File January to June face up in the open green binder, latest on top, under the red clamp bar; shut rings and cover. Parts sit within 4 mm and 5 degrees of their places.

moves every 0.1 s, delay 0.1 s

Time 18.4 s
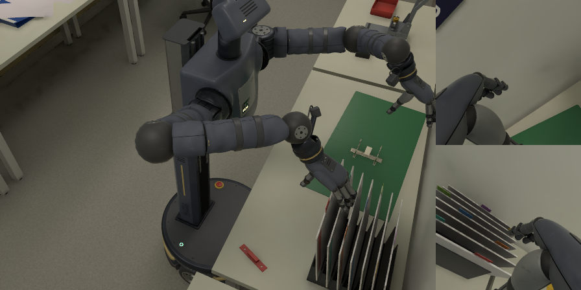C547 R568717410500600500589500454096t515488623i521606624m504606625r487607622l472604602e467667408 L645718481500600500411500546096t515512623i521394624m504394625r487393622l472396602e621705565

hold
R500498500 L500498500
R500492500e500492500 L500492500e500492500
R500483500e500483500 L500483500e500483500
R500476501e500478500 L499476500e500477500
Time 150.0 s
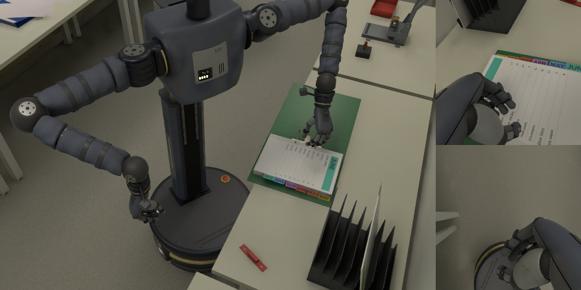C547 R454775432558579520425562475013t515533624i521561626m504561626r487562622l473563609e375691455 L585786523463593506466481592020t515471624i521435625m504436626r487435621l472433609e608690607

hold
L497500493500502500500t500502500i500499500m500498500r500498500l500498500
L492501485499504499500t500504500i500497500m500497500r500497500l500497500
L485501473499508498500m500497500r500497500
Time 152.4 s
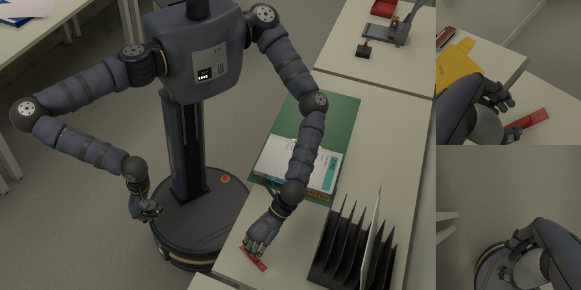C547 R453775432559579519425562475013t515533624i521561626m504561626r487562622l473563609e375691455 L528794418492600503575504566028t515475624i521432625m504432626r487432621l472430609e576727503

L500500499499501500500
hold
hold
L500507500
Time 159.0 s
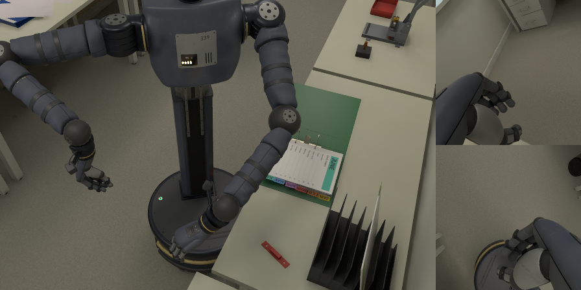C547 R410760451562579496421562505013t515533624i521561626m504561626r487562622l473563609e348676499 L472783409493600504596505529028t515475624i521432625m504432625r487432622l473430610e549713472

B500500443
B500500453
L502500500 B500500465
B499500479
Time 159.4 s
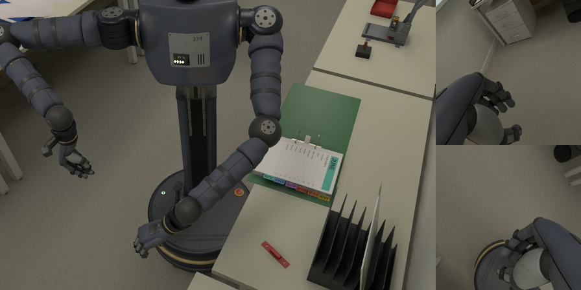C547 R396760462560579487423562516013t515533624i521561626m504561626r487562622l473563609e341676523 L451783411494600504599505515028t515475624i521432625m504432625r487432622l473430610e534713461

R502500499 L502500499
R502499499 L502500499
L502500500
hold
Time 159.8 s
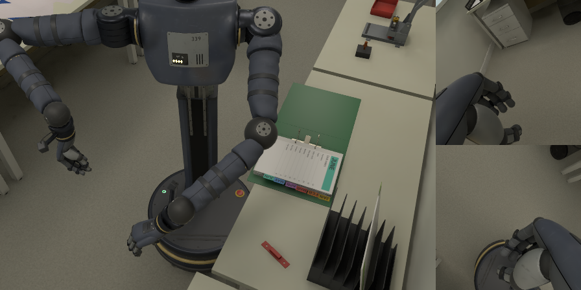C547 R393760466560579484424562519013t515533624i521561626m504561626r487562622l473563609e340676528 L446783412494600505599505511028t515475624i521432625m504432625r487432622l473430610e531713459

hold
hold
L509500501499499500500
L521501501499497499500
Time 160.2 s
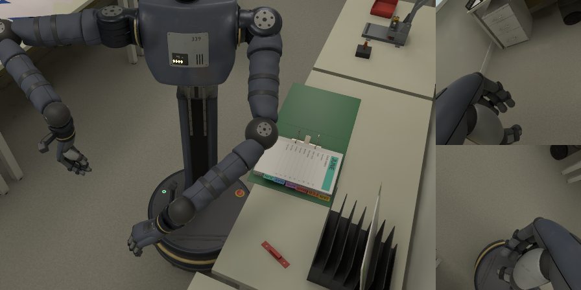C547 R393760466560579485424562519013t515533624i521561626m504561626r487562622l473563609e340676527 L446783413494600505599506511028t515475624i521432625m504432625r487432622l473430610e531713459

L538503502498494498500
L551503503497493498500
L560504503496492498500e559494508
L563504504496491498500e557491511
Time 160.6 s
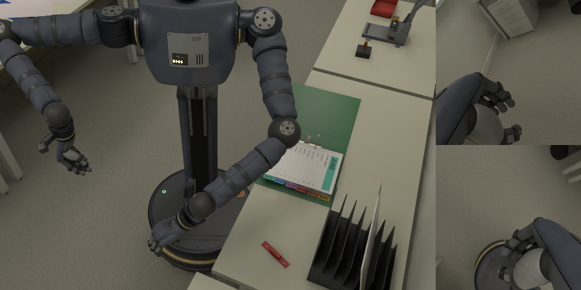C547 R393760465560579485424562519013t515533624i521561626m504561626r487562622l473563609e340676527 L464784413496600500598504520028t515475624i521432625m504432625r487432622l473430610e547713460

L563504504497491497500
L563505504497491497500
L563505504497491497500
L563505503497491497500
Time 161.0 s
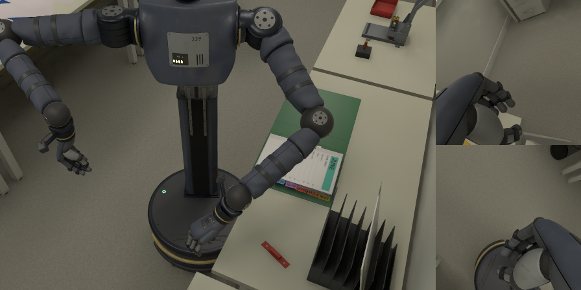C547 R393760465560579485424562519013t515533624i521561626m504561626r487562622l473563609e340676527 L492786414501600494594501533028t515475624i521432625m504432625r487432622l473430610e571710466

L563506503497491496500e538488523
L563507503497490496500
L562507503497490496500
L562509504498491496500
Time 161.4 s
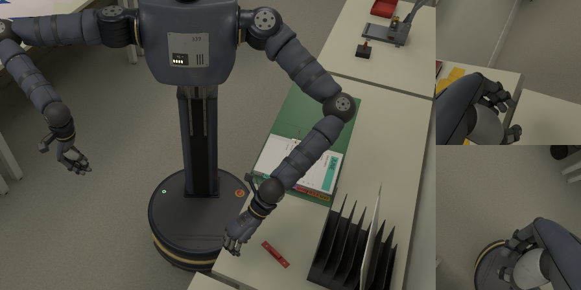C547 R394760466560579485424562519013t515533624i521561626m504561626r487562622l473563609e340676527 L519789415507599490589499546028t515475624i521432625m504432625r487432622l473430610e588706477

L560510503497491496500
L554511502497490496500
L540510502498491496500
L525507501498493497500
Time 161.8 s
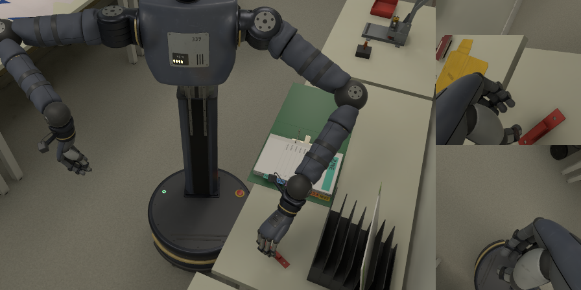C547 R394760466560579485424562519013t515533624i521561626m504561626r487562622l473563609e340676527 L543793416514598487581496558028t515475624i521432625m504432625r487432622l473430610e598703487

L512504500499496498500
hold
L500500500
hold
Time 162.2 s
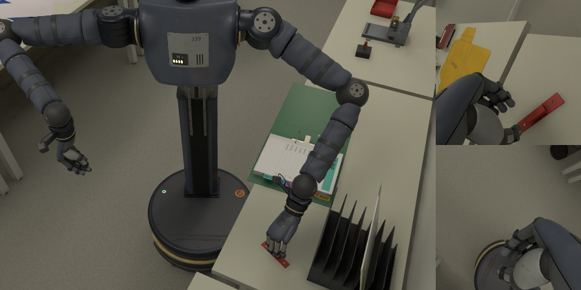C547 R393760466560579485424562519013t515533624i521561626m504561626r487562622l473563609e340676527 L548794416517598487578495562028t515475624i521432625m504432625r487432622l473430610e600703490

hold
L497500504498499502500
L494500508496499504500
L494500510496499505500
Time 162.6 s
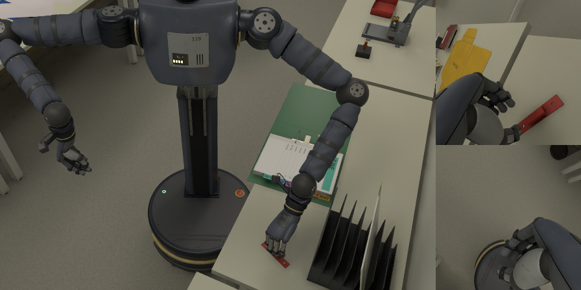C547 R393760465560579485424562519013t515533624i521561626m504561626r487562622l473563609e340676527 L547794417515598485578497563028t515475624i521432625m504432625r487432622l473430610e600704491

L494500509496498505500
L496500505497499504500
hold
L500500500
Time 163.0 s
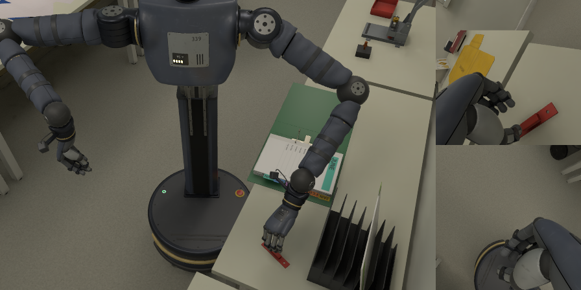C547 R394760466560579485424562519013t515533624i521561626m504561626r487562622l473563609e340676527 L545794420509598481577505564028t515475624i521432625m504432625r487432622l473430610e602705495

hold
L500501500
L500506500
L500513500
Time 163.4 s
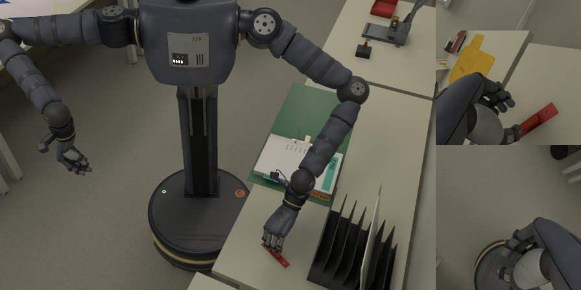C547 R393760465560579485424562519013t515533624i521561626m504561626r487562622l473563609e340676527 L545795420509598481577505564028t515475624i521432625m504432625r487432622l473430610e602705495

L500522500
L500527500
L500525500
L500519500t500497500i500504500m500504500r500505500l500504500
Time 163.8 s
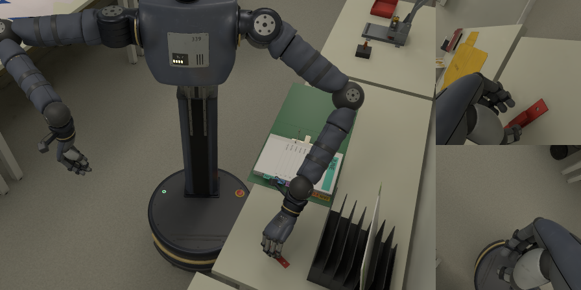C547 R393760465560579485424562519013t515533624i521561626m504561626r487562622l473563609e340676527 L545804420509598481577505564028t515475624i521432625m504432625r487432622l473430610e599710494

L500513500t500496500i500505500r500506500l500505500
L500508500i500505500m500504500r500506500
Lt500497500i500505500m500505500r500506500l500505500
Lt500497500i500505500r500506500l500505500
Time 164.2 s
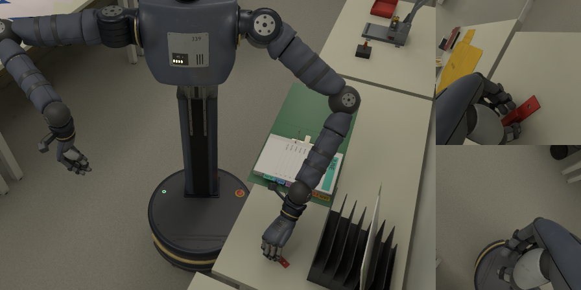C547 R393760466560579484424562519013t515533624i521561626m504561626r487562622l473563609e340676527 L545809420509598481577505564020t515472624i521437625m504436625r487438622l473434610e597712492

Lt500497500i500505500m500505500r500506500l500506500
Lt500496500i500506500m500505500r500506500l500506500
Lt501496500i500506499m500505500r500506500l500506500
L501503501t501501500i500505499m500505500l500506500
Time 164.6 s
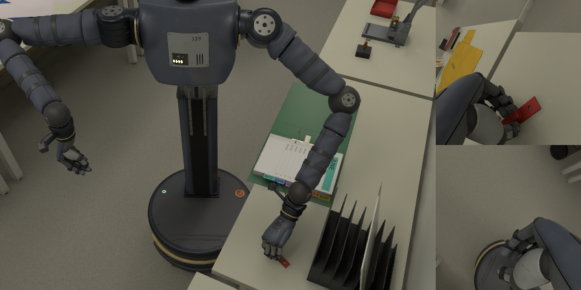C547 R393760466560579485424562519013t515533624i521561626m504561626r487562622l473563609e340676527 L545809419509598480577506564013t514469624i521442626m504442625r487445622l473442610e597712492

Lt501496499i500503499m500500499r500502499
Lt501490497i499505498m501501499r501502499
Lt502483495i499507497m501502498r501502499
Lt502483495i499508497
Lm500503498
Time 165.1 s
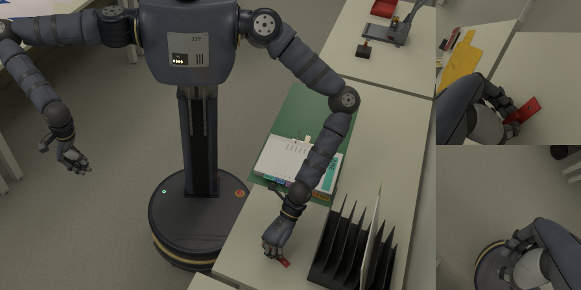C547 R393760466560579485424562519013t515533624i521561626m504561626r487562622l473563609e340676527 L545809419509598480577506564010t515468624i521444625m504443625r488447622l473447610e596713492

hold
L501502501m500503499
L501497501
L501492501
L501482500500499500500
L500474500t501488496e510486504
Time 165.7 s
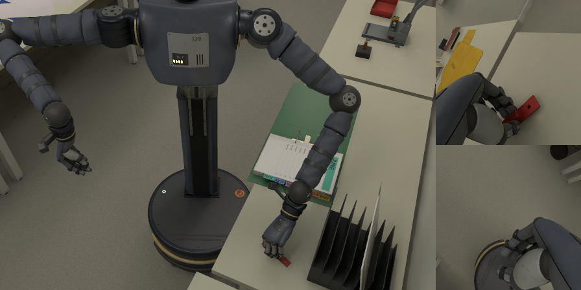C547 R394760465560579485424562519013t515533624i521561626m504561626r487562622l473563609e340676527 L545807420509598481577505564010t515468624i521443626m504443625r488448622l473447610e597712493

L497469502t501490498i500507498
L493466503
L487464506
L483464508t500489497m500503499
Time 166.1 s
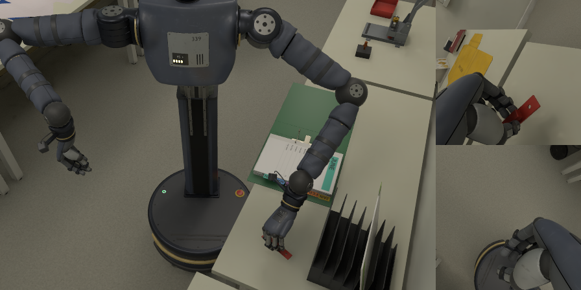C547 R393760466560579485424562519013t515533624i521561626m504561626r487562622l473563609e340676527 L544795420510598480576505564010t515468624i521443626m504443625r488448622l473447610e602706496

L484471507
L489481505
L494490503
L498497501
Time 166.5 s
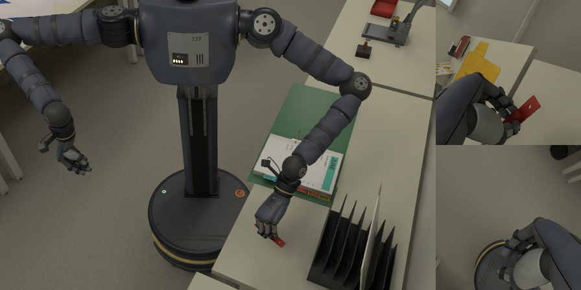C547 R393760466560579485424562519013t515533624i521561626m504561626r487562622l473563609e340676527 L538783423510598480576505564010t515468624i521443626m504443625r488448622l473447610e604703498

hold
hold
hold
B498500504
B495500512
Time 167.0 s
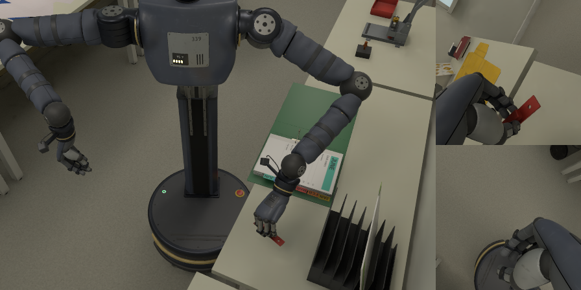C547 R394760466560579485424562519013t515533624i521561626m504561626r487562622l473563609e340676527 L537782423510598481576505564010t515468624i521443626m504443625r488448622l473447610e604703498

B492500523
R501499501 B489500533
L502500502 B485499541
R501500500 Lr499500500 B482499549
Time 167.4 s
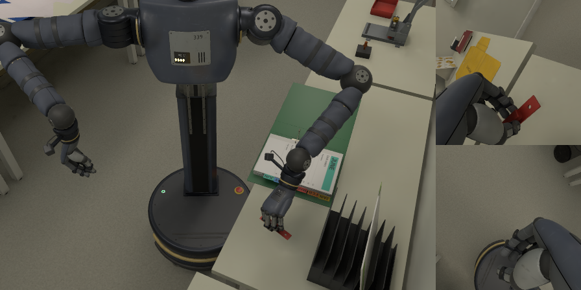C547 R399760463561579488423562515013t515533624i521561626m504561626r487562622l473563609e342676522 L545782430511598481572505569010t515468624i521443626m504443625r488448622l473447610e607703508

R501500500 B479499556
L500499501 B477499563
B475498569
B473498574
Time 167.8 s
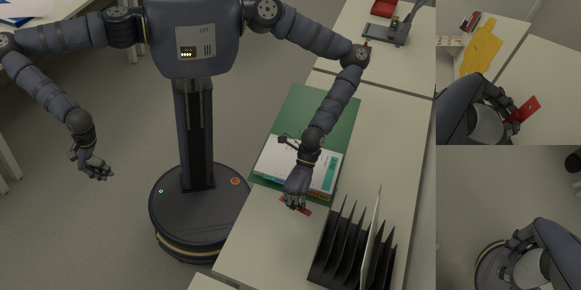C547 R414760460562579498421562502013t515533624i521561626m504561626r487562622l473563609e348676508 L563782451514598483560505580010t515468624i521443626m504443625r487448622l473447610e612703539

B471498577
R500499501 B470498579
L500499501 B470498582
B470498582
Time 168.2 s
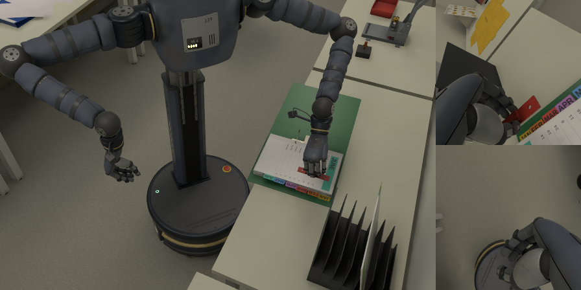C547 R436760460560579512423562484013t515533624i521561626m504561626r487562622l473563609e360676492 L583782486517598487540505591010t515468624i521443626m504443625r487448622l473447610e610703582

L500500500 B471498581
B471498579
B472498575
B474498570
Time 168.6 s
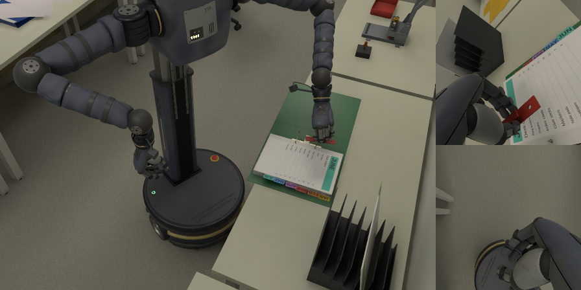C547 R458760465556579527429562466013t515533624i521561626m504561626r487562622l473563609e377676477 L595782526520598491517505598010t515468624i521443626m504443625r487448622l473447610e598703625

B477498565
B479498559
L500500498 B481498551
Lt499489496r501501500 B484499542
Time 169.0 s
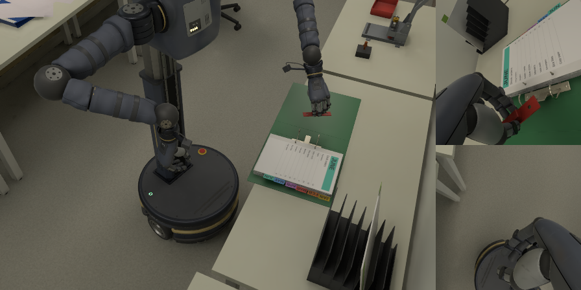C547 R475760473549579537437562452013t515533624i521561626m504561626r487562622l473563609e393676469 L597782560521598495497506600010t515468624i521443626m504443625r487448622l473447610e580703658

B487499533
R499501499 B491499525
R499501499 B494499517
L500501498
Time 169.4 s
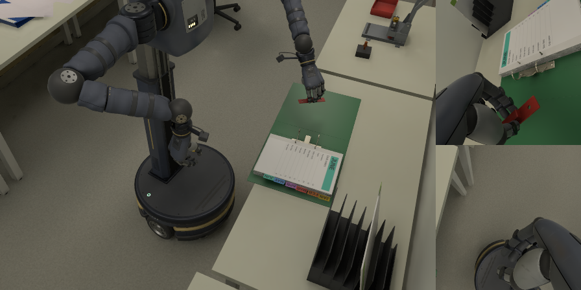C547 R483760479545579542443562446013t515533624i521561626m504561626r487562622l473563609e402676466 L595782578522598497487506599010t514468624i521443626m504443626r488447622l473447610e568703674

R500500499
L500500499
hold
hold
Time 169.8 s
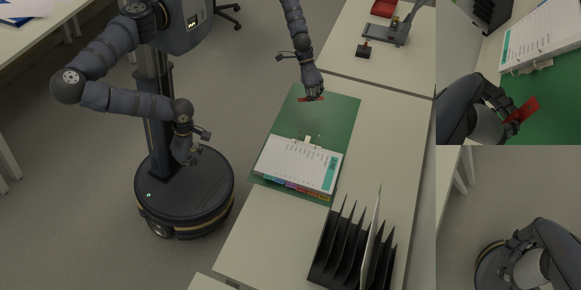C547 R483760479545579543443562445013t515533624i521561626m504561626r487562622l473563609e403676466 L595782579522598498486505599010t514468624i521443626m504443626r488447622l473447610e567703675

hold
L499501494500502500500 B500500500
L497502487500505500500
L494504475500509500500
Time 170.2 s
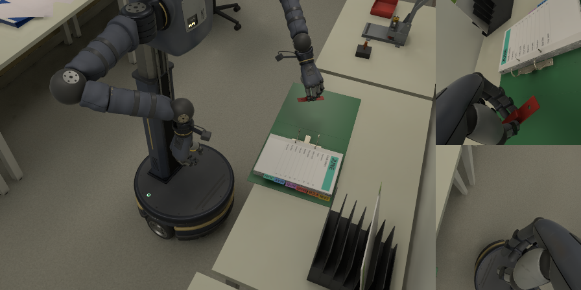C547 R483760479545579543444562445013t515533624i521561626m504561626r487562622l473563609e403676466 L595782578521598498486505599010t514468624i521443626m504443626r488447622l473447610e567703675

L492505465500512500500
L489507455500516500500
L488508448500519500500
L488509445500520500500t501489497m500504498r500502499
